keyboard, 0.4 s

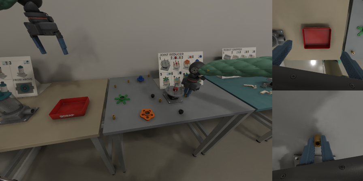R 381 426 543, 0 100 0, 43 0 -90, 15. L -420 108 495, -1 100 0, 100 1 -8, 110. Base. Camera 451, 0 58 81, 100 0 0

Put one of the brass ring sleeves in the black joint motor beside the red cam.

R> a1 r11 s1 x14
